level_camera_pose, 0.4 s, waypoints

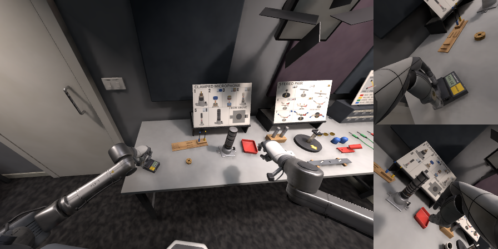R 380 525 387, 14 88 46, -14 -45 88, 7, tips 16 34 135, 17 66 135, 6 47 81, -11 44 72. L -238 665 428, 3 100 -1, -36 0 -93, 10, tips 16 -28 122, 19 -61 123, 7 -48 70, -11 -46 62. Base. Camera 707, 0 66 76, 100 0 0
R595631347514588546486455588007t500500500i500500500m500500500r500500500 L440666357503600499464500407010t500500500i500500500m500500500r500500500 B500500500

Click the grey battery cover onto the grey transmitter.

Ri500501500r500500499 L440670357505600499467501406000t501495500i501505498
